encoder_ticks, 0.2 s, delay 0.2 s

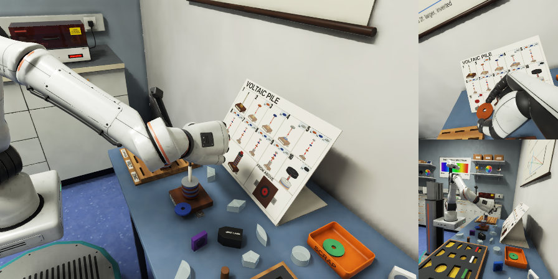R joints 45 17 98 44 84 -67, 611 -190 172, 18 80 -58, 98 -21 1, 27, tips 21 33 176, 22 97 178, 9 64 89, -14 60 79, -31 60 72. Torso joints 350. Camera 326 -806 576, 39 76 -52, 90 -45 2
2565,2245,3163,2549,3002,1288,27,21,33,176,22,97,178,9,64,89,-14,60,79,-31,60,72,350

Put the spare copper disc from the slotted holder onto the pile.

2583,2246,3162,2537,3020,1276,12,23,43,174,23,87,176,9,64,89,-14,61,79,-31,60,72,350
